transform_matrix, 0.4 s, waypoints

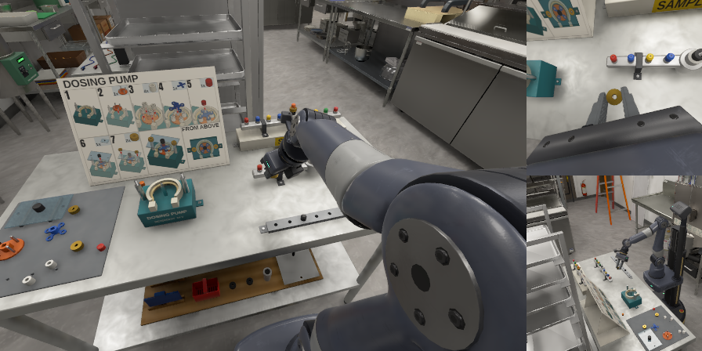R 464 0 120, 49 17 -85, 31 -95 -1, 27. Base. Camera 21 135 543, 71 -17 -69, -23 -97 0
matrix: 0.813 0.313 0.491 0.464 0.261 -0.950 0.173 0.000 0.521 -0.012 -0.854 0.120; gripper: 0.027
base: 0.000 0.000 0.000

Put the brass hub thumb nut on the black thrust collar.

matrix: 0.854 0.025 0.519 0.518 0.018 -1.000 0.019 -0.137 0.519 -0.007 -0.855 0.124; gripper: 0.001
